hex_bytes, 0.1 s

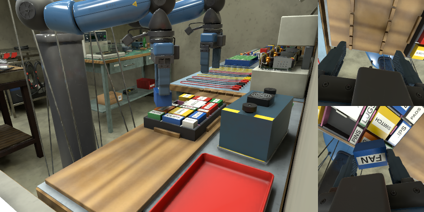R 5 163 607, 0 100 -1, 14 -1 -99, 60. L 190 150 835, 0 100 0, -57 0 -82, 94. Base. Camera 281, -1 34 94, 100 3 0

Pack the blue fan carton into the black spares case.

86F76E80380480099F60E800800800800800800003800800800
